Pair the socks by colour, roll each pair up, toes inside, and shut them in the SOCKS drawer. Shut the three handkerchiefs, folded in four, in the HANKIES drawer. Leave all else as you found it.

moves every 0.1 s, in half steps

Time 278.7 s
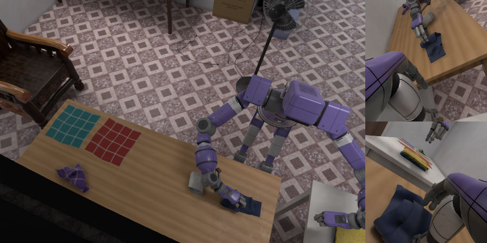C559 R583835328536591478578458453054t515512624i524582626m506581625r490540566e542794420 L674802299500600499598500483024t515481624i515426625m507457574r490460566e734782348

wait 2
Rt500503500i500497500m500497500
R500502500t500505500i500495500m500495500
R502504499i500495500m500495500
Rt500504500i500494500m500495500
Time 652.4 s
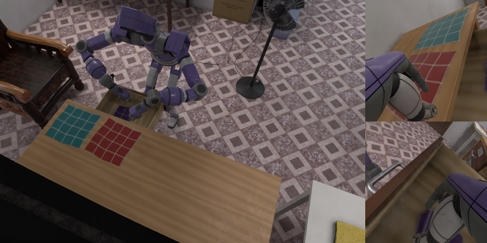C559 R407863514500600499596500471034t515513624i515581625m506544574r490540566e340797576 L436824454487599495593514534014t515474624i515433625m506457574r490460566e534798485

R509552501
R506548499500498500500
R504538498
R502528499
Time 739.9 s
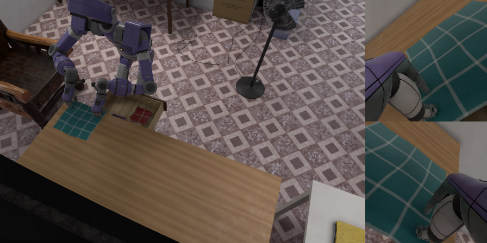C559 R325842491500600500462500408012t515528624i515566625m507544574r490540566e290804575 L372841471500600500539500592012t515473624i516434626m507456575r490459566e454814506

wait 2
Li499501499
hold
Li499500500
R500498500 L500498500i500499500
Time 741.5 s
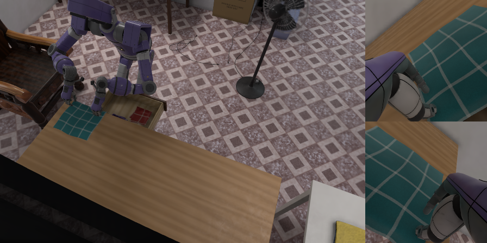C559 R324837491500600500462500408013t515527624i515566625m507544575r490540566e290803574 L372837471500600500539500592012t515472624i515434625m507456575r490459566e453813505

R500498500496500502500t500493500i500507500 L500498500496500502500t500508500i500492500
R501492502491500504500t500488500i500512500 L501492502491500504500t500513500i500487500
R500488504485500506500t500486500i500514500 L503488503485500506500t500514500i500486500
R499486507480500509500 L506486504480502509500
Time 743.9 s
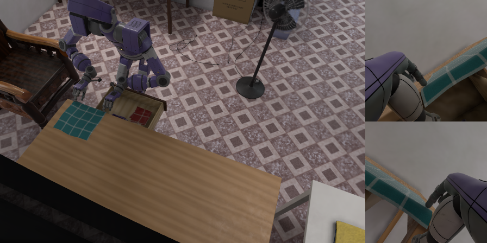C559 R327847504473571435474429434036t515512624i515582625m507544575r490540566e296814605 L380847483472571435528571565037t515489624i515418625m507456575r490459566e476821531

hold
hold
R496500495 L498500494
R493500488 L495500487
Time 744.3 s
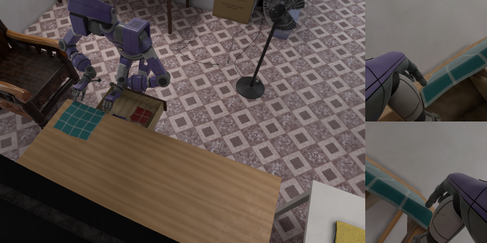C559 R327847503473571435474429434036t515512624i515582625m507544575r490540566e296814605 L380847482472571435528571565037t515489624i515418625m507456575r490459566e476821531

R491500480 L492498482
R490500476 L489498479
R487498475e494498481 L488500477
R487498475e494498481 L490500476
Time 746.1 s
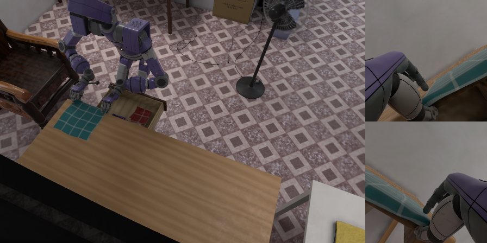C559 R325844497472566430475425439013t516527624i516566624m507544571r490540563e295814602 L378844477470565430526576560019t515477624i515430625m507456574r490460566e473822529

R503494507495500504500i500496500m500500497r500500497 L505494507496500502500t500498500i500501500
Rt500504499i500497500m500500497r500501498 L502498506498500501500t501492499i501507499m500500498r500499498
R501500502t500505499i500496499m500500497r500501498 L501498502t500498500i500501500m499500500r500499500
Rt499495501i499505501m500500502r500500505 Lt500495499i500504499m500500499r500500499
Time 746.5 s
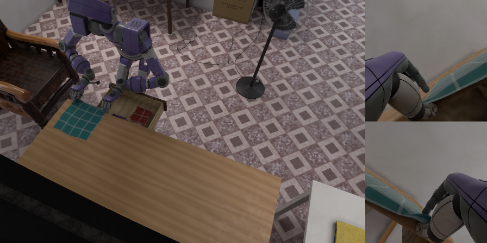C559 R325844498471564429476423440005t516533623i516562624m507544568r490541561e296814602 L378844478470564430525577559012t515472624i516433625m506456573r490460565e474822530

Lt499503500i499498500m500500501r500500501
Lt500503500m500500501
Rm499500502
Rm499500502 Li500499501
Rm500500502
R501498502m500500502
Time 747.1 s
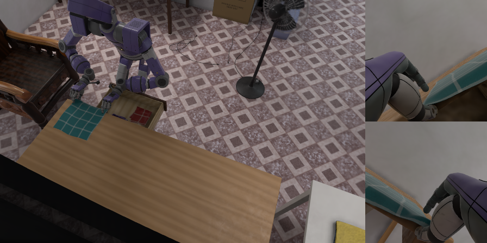C559 R325844498471564429476423440016t515526624i515569625m506544572r490540566e296814602 L378844478470564430525577559016t515475624i515431626m506457574r490460566e474822530

R502496506 Li500501500
R503494507499500498500
R503494507m500500501
R503494507
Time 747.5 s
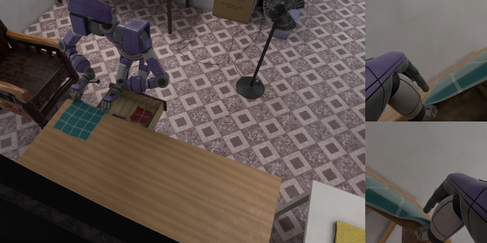C559 R326843500471564429475423441016t515526624i515569625m506544574r490540566e295814603 L378844478470564430525577559015t515475624i515431626m506457574r490460566e474822530

R502496506
R502498504
hold
hold
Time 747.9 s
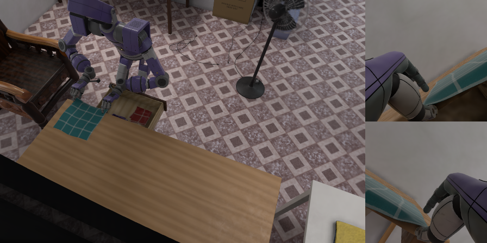C559 R326842501471564429476423441016t515526624i515569625m506544574r490540566e295814604 L378844478470564430525577559015t515475624i515431626m506457574r490460566e474822530

hold
Rt501504500i500496500 L501500502t500496500i500506500
R501500502 L502500506
R502500504t500504500i500495500 L502498506t500496500i500506500
R502500504t500503500i500495500 L502498506t500496500i501506500
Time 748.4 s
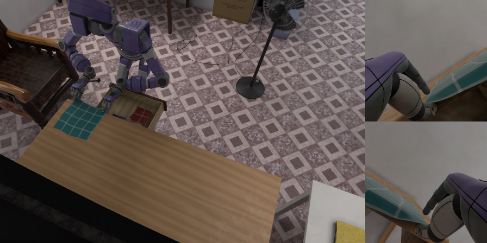C559 R326842501471564429476423441009t515530624i515564625m506544574r490540566e295814604 L378843479470564430525577559008t515471624i516438626m506457574r490460566e475822530

R502500504t500503500i500495500 L502498506i501506500
R502500504t500503500i500495500 L502498506t500497500i501506500
R502500504t500503500i501495500 L502498506t499496500i500506500e503496497
Rt500503500i501495500 L502500506i500506499e503496497
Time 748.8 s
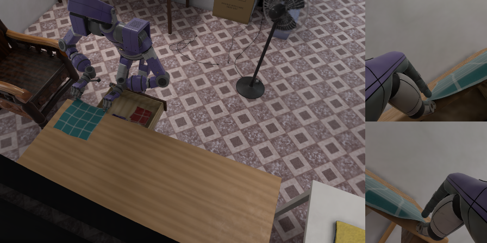C559 R326842502471564429476423441002t515533624i516558626m506544574r490540566e295814605 L379843480470564430525577559000t515466624i516445626m506456574r490460566e475821530

Rt500503500i501495500 L502500504t500496500i501507499
Rt499503500i500495500 Lt500496500i501505499
Rt499503501i500495500 Lt500496500i500504499
Rt500504500i501494499 Lt500495500i500504499
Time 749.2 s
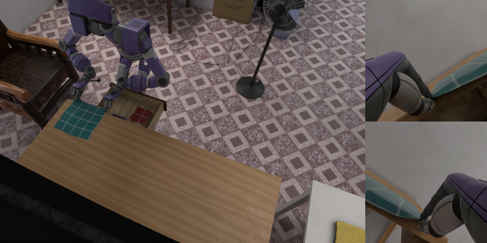C559 R326842502471564429476423441000t515537625i516552626m506544574r490540566e295814605 L379843481470564430525577559000t515464625i517449625m506456574r490460566e475821530

Rt500505500i501494499 Lt500494500
Rt501506500 Lt500493500
Rt500506500 Lt501494498
Rt500507499i500499500 Lt502489496i502510496m500500498r500500498
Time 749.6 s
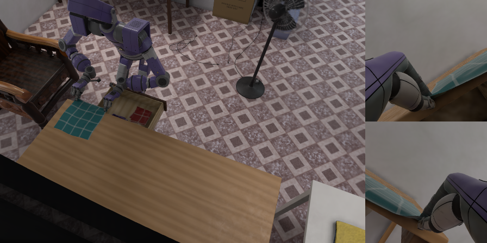C559 R326842502471564429476423441000t515539626i517552626m506544574r490540566e295814605 L379843481470564430525577559000t514463626i517449625m506456574r490460566e475821530

Rt501508497i501493498m500500499r500500499 Lt502484494i503515494m500500497r500500497
Rt501513495i502488496m500500497r500500497 Lt502482494i503515494m500500497r500500497
Rt502516494i503484494 Lm500500497r500500497
Rm500500497r500500497 Lm500500497r500500497
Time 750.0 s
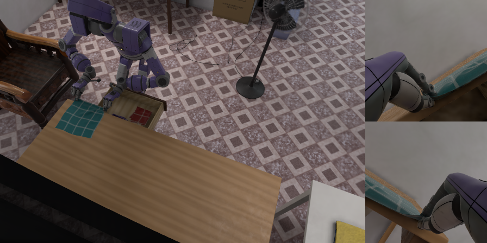C559 R326842502471564429476423441000t516539625i519551626m506544571r490541563e295814605 L379843481470564430525577559000t513459624i526453625m506456570r490459562e475821530

Rm500500497r500500497 Li494511495m500500497r500500497
Rm500500497 Lm500500497r500500497
Rm500500497r500500497 Li495511495m500500497r500499497
Rm500500497 Lm500500497r500499497
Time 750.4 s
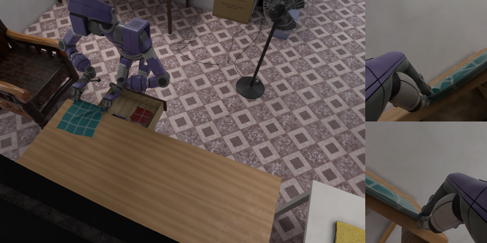C559 R327842502471564429476423441000t517540625i520551626m506544568r490541560e295814605 L379843481470564430525577559000t508456623i521452625m506456566r490459558e475821530

Rm500500497r500501497 Lm500500497
Rm500500497 Li499514494m500499498r500499498
Rm500500497r500501498 Lm500499498
Rm500501498r500501498 Lr500499499
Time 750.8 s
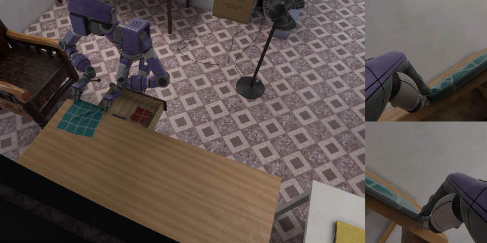C559 R327842502471564429476423441000t517540625i520551626m506544564r490542557e295814605 L379843481470564430525577559000t507456623i518452625m506455563r490458556e475821530

hold
Rm500501499r500501499
hold
R498498501 L502498499i501513494
R499490498504500498500t500514495i499488495 L499488498504500498500t509490498i501512495
R500480496510500498500 L498478496509500496500
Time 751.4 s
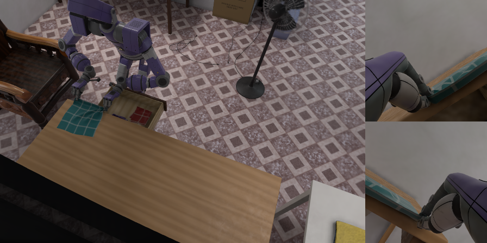C559 R327841502472566430475425439000t516540625i520551626m506545563r490543555e295813605 L379841480471566431526575561000t507458623i519454624m506455563r490457555e475821530

R500468494516500496500t500513496i499489496 L498468494513500495500t508490497i499509496
R499458492518502492500e483484479 L497460493517500493500
R500456489520500491500t500512496e481482471 L496456491520500491500t510490498i501508497
R499456487523500493500i500489496e482484467 L496456491524500490500
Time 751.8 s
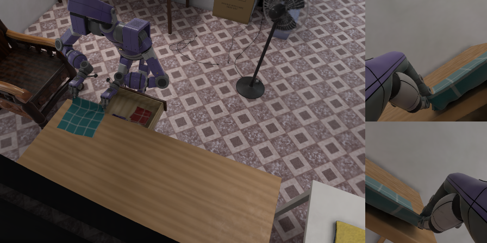C559 R327832500476577441471436429000t515540625i518551626m506545563r490543555e292810600 L378833479475577441530564571000t507458624i520455624m506455563r490457555e474819526

R497458488525500492500 L496458491524500490500
R497462488526498489500 L496462491524500490500
R497466488524498490500 L496468491524498490500e472488460
R497468488524498490500 L498470490524498490500
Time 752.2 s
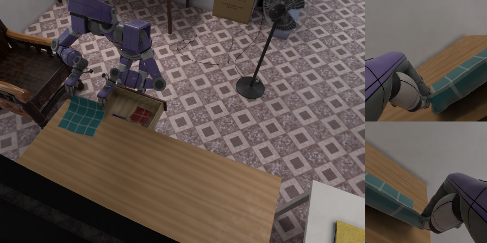C559 R326825498482588456468452418000t514540625i517551626m506545562r490543555e288807592 L378825478481588456533548581000t507458624i519454624m506455563r490457555e469817518

R497468488524498490500 L497470488526500489500
R497470488524500490500i502490496 L497472488524500490500
R496472486526500489500 L496472486524498490500
R496474484527500491500i502489496 L496474486524498490500
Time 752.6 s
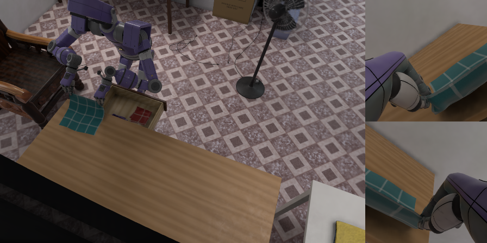C559 R326819496489596473465471411000t514539625i517551625m506545562r490543555e287803582 L378820475488596473536529589000t507458624i519454624m506455563r490457555e461814509

R496474484525500492500t501514496i501489496 L496474484524498490500
R495474483524500490500 L496474484524498490500
R494476485522500491500 L496478484522498491500
R495480487518500492500t502514496e500478463 L496482486518500492500
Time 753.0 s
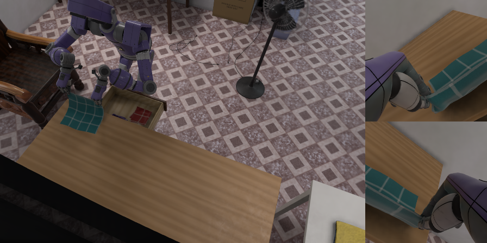C559 R325813493496599490464490407000t514539625i517551625m506545562r490543555e288799572 L377815473495599490536511593000t507458624i519454624m506455563r490457555e453811503

R497484488515500494500 L497486488515500494500
R499490492511500495500 L497490493511500495500
hold
hold
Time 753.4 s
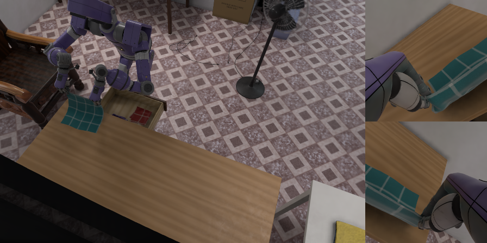C559 R325812492499600497464497407000t514539626i517551625m506545562r490543555e288796567 L376813472498600496536504593000t507458624i519454624m506455563r490457555e449809500

R500500500
hold
R498500494500498500500 L500500494502498499500
R496500486502498499500 L497500488504496498500
R493500479506496498500 L494500481506496498500
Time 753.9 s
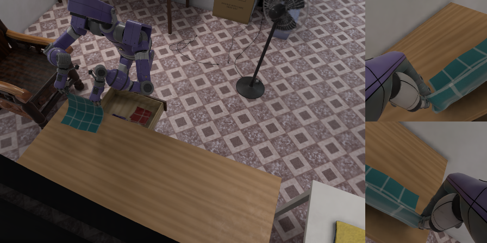C559 R324812491499600497465497407000t514540626i517551625m506545562r490543555e288796566 L376813471499600498535503594000t507458624i519454624m506455563r490457555e448808499

R492500471508494499500 L492500475507494497500
R490500465508494499500 L491500469507494497500
R488502462509496496500 L490502465509496496500
R487506460511498495500 L489506463511498495500
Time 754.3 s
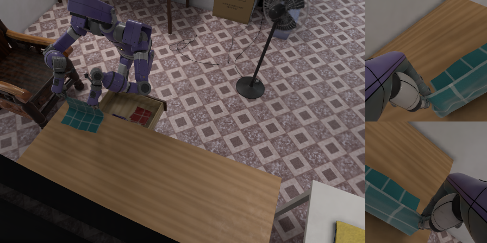C559 R322812484501600504468504405000t514540626i517551625m506545562r490543555e290794561 L374813465501600504531496595000t507458624i519454624m506455563r490457555e443806497

R489514459511498495500 L491514463511498495500
R490520461509500496500 L491518463510500498500
R490520461510500498500 L490520465510500498500e490488491
R489522463510500498500 L491520467509500496500
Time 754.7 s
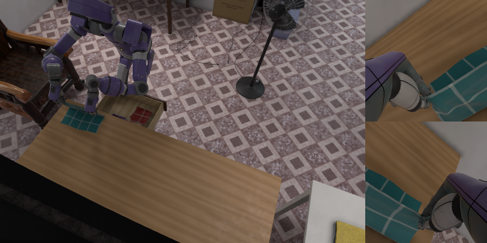C559 R320815475504599513469514406000t514540626i517551625m506545562r490543555e294793554 L372817457504599513531486594000t507458624i519454624m506455563r490457555e440803495

R490524465509500496500 L491522469509500496500
R490528465509500496500 L489526470510500498500
R491528467510500498500 L492528471510500498500
R491530469510500498500 L495528472509500496500
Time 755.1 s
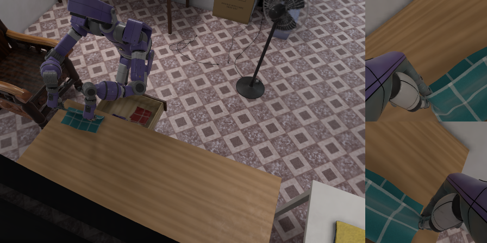C559 R318821468507598521470522407000t514540626i517551625m506545562r490543555e298792548 L370822450507598521530478593000t507458624i519454624m506455563r490457555e436801494

R491532469509500496500 L493530473509500496500
R490534472509500496500 L492530475509500496500
R491534473510500498500 L492532475510500498500
R494534476510500498500i502489496 L493534479510500498500
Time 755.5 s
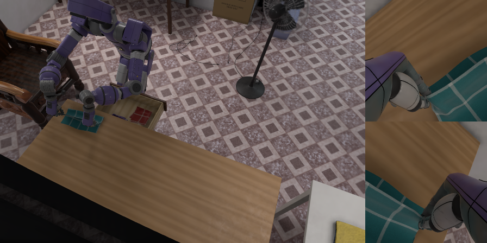C559 R316829462509595529471531409000t514539626i517551625m506545562r490543555e303790542 L369829445510595529530469590000t507458624i519454624m506455563r490457555e431799493

R495536478507500497500 L496536480509498496500
R495538483507500497500 L496536484507500497500
R495536489506500500500 L497532488506500498500
R499528492504500500500 L497526493504500498500
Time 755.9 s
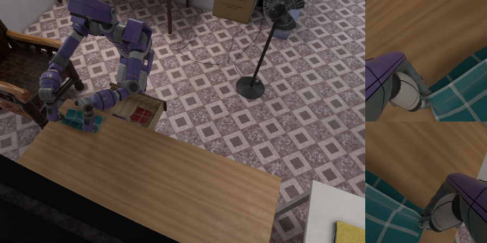C559 R315837458511593535472537412000t514540626i517551625m506545562r490543555e309789537 L368837442512593535528463588000t507458624i519454624m506455563r490457555e427798493

R498520494504500498500 L498520496504500498500
R498514496 L499512498
L499504498
hold
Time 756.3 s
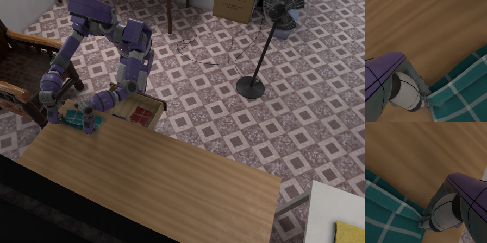C559 R315840457512592537472539412000t514540626i517551625m506545562r490543555e311789535 L368840441513592537528461588000t507458624i519454624m506455563r490457555e425798493

hold
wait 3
R502500504
R503500507
R502500510
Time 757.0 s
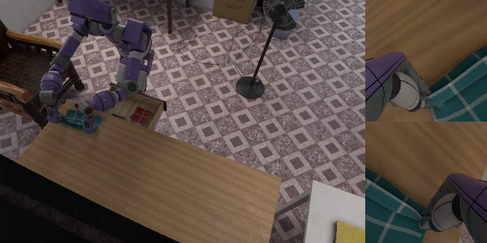C559 R315840458512592537472539412000t514540626i517551625m506545562r490543555e310790536 L368840441513592537528461588000t507458624i519454624m506455563r490457555e425798493

R501500508
R502500504
hold
hold
R501500502 L501500502t509491498i500507497
